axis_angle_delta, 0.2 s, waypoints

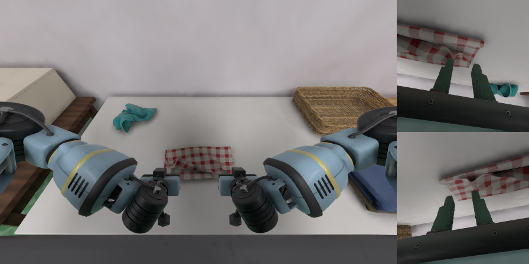R 400 -116 65, 66 0 -75, 0 100 0, 30. L 400 111 64, 66 1 -75, -1 100 1, 30. Base. Head 0 50. Camera 192 0 543, 64 0 -77, 0 -100 0

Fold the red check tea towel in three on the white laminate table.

right position: -0.5 0.0 1.2; rotation: -0.03 1.00 0.00 7.9
left position: -0.7 0.0 1.3; rotation: 0.01 1.00 0.00 7.7
